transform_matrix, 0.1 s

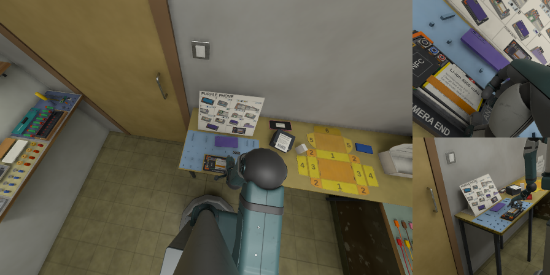R 27 451 22, -1 3 -100, -2 100 3, 14, tips 17 26 106, 17 68 107, 6 43 74. Base. Head 100 66. Camera -71 232 908, -7 40 -91, 98 18 0
matrix: -1.000 -0.019 -0.015 0.027 -0.020 0.999 0.034 0.451 0.014 0.035 -0.999 0.022; gripper: 0.014; thumb: 0.017 0.026 0.106; index: 0.017 0.068 0.107; middle: 0.006 0.043 0.074
base: 0.000 0.000 0.000
head: 1.752 1.151

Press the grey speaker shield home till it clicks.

matrix: -1.000 -0.020 -0.016 0.028 -0.020 0.999 0.034 0.452 0.015 0.035 -0.999 0.022; gripper: 0.015; thumb: 0.017 0.026 0.107
head: 1.749 1.150
